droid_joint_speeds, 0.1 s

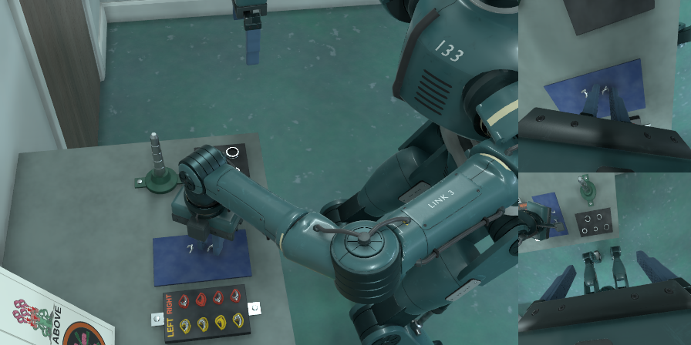R joints 105 26 -69 96 -72 115 -103, 406 -91 313, 0 0 -100, 0 -100 0, 110. L joints 85 27 -97 83 -94 80 114, 511 112 18, 0 0 -100, -83 55 0, 19. Torso joints 333. Base. Camera 562 753 978, -14 -63 -77, -98 20 1

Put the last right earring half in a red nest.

[0.00, 0.00, 0.00, -0.01, 0.00, 0.00, -0.01, 0.00, -0.02, -0.01, -0.01, -0.04, -0.01, -0.02, -0.02, 0.82, 0.000, 0.000, 0.000, 0.00]
